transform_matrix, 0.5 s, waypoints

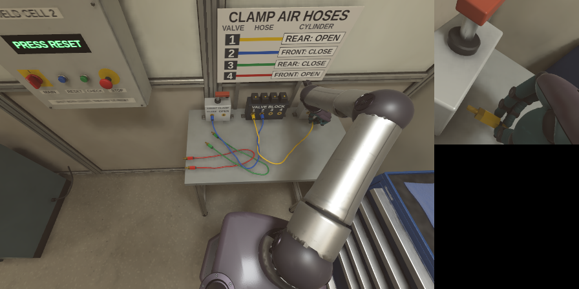R 696 -147 57, 9 3 -100, 26 -97 0, 5, tips 15 34 124, 25 57 126, 7 52 125, -10 43 56, -22 41 51. Base. Camera 11 171 762, 52 13 -84, 25 -97 0
matrix: 0.961 0.261 0.091 0.696 0.260 -0.965 0.027 -0.147 0.095 -0.003 -0.995 0.057; gripper: 0.005; thumb: 0.015 0.034 0.124; index: 0.025 0.057 0.126; middle: 0.007 0.052 0.125; ring: -0.010 0.043 0.056; little: -0.022 0.041 0.051
base: 0.000 0.000 0.000

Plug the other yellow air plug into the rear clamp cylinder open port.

matrix: 0.962 0.261 0.082 0.704 0.260 -0.965 0.025 -0.145 0.086 -0.003 -0.996 0.056; gripper: 0.000; thumb: 0.017 0.053 0.117; index: 0.022 0.047 0.122; middle: 0.005 0.045 0.121; little: -0.021 0.041 0.052
